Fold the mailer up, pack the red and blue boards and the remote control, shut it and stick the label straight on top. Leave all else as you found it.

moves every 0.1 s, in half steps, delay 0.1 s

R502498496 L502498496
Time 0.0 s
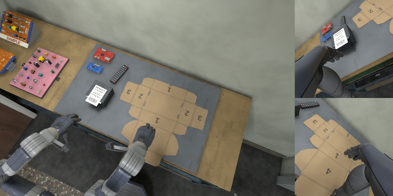C567 R490716291500600500531500595096t515488623i521606624m504606625r487607622l472604602e446722233 L406727304500600500468500405096t515512623i521394624m504394625r487393622l472396602e338719253

R502496496 L501496498
R501490498e500490500 L501488498e500490500
R501480498e500480500 L502478496e500480500
R502468496e500470500 L502468496e500472500
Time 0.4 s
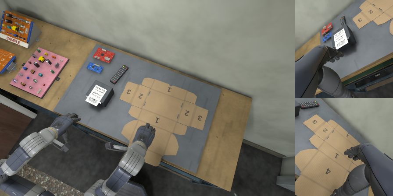C567 R490714292500600500531500595096t515488623i521606624m504606625r487607622l472604602e447719233 L406725304500600500469500405096t515512623i521394624m504394625r487393622l472396602e338716253

R502460496e502464501 L502460496e501466503
R502452496e503458504 L501452498e501458503
R502452496e502456501 L501452498e500454500
R501454498e502456501 L502454496e502458501
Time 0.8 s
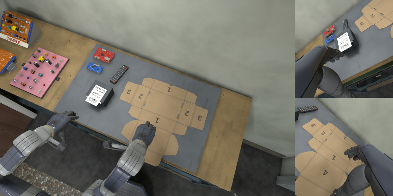C567 R490704291500600500532500595096t515488623i521606624m504606625r487607622l472604602e447710233 L406715304500600500469500405096t515512623i521394624m504394625r487393622l472396602e338707253

R501464498e500466500 L502464496e501468503
R502466496e500466500 L502464496e499468502
R502462496e500462500 L502460496e500462500
R502462496e500464500 L502460496e500462500
